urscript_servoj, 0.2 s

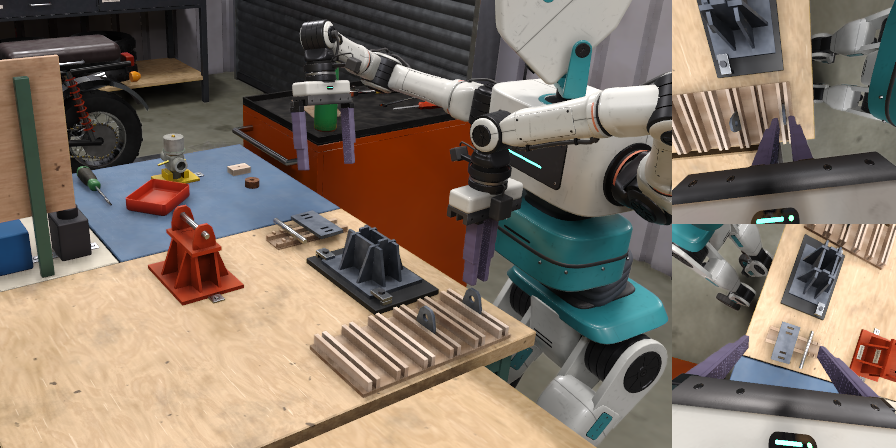R joints 95 70 -69 103 -68 103 -72, 412 -307 1005, 2 31 -95, 93 34 13, 128. L joints 140 32 -124 126 -56 68 -5, 326 129 942, 0 1 -100, -98 -19 0, 18. Torso joints 281. Camera 1067 1069 1583, -40 -81 -43, -90 43 4
servoj([1.6619, 1.2223, -1.2062, 1.7978, -1.1831, 1.7907, -1.2526]) # right
rq_move(0) # right
servoj([2.4504, 0.5610, -2.1557, 2.1962, -0.9708, 1.1781, -0.0901]) # left
rq_move(219) # left
set_torso([0.281])

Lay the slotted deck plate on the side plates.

servoj([1.8012, 1.1546, -1.3721, 1.7801, -1.1720, 1.7732, -1.2003]) # right
servoj([2.4507, 0.5622, -2.1549, 2.1959, -0.9696, 1.1790, -0.0909]) # left
